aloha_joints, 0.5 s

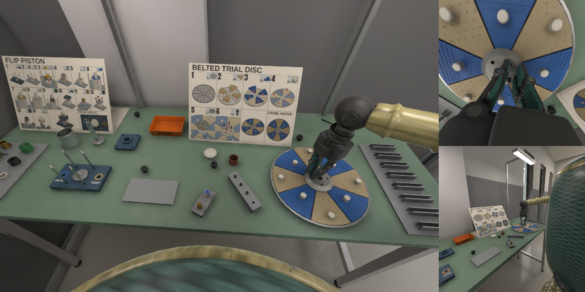R joints 101 53 76 122 -83 -80 -68, 604 -172 57, -6 6 -100, 70 72 0, 16. Torso joints 602. Base. Head 17 47. Camera 127 22 601, 66 20 -73, 29 -96 0
[1.761, 0.921, 1.319, 2.131, -1.447, -1.392, -1.189, 0.14, 0.602, 0.000, 0.000, 0.000, 0.291, 0.815]

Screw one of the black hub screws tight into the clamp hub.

[1.742, 0.917, 1.334, 2.127, -1.462, -1.485, -2.215, 0.14, 0.604, 0.000, 0.000, 0.000, 0.289, 0.815]
